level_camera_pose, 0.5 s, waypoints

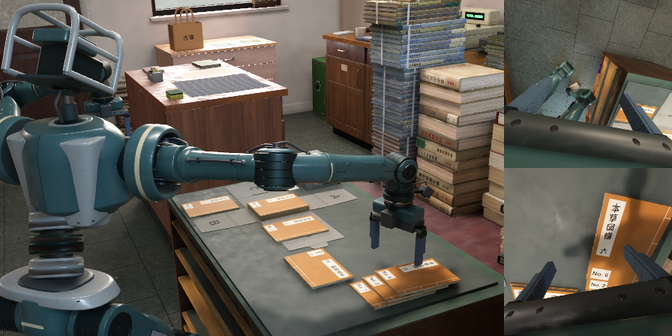R 303 664 1213, -1 100 0, 66 1 -75, 110. L -470 501 1716, 0 100 0, 94 0 35, 110. Base. Camera 726, -2 34 94, 100 5 0
R576666553499600500566501425110 L382625679500600500594500535110 B500500500

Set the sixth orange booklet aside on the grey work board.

R585668539500600500532500405110 L383625679
